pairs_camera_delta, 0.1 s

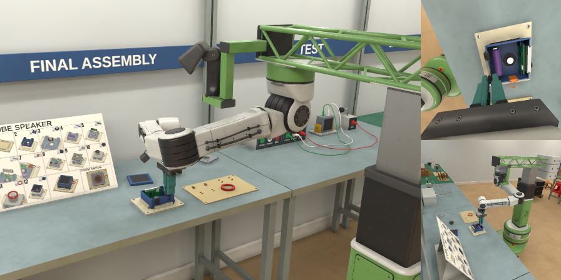R -143 174 1565, -2 95 32, -55 -28 78, 10. Base. Camera 732, 3 -95 -31

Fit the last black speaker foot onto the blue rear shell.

position x=-1 y=+9 z=+3 rotation rx=+0.1 ry=+0.0 rz=+0.0 grip=-3 | base forward=+0 left=+0 turn_left=+0.0
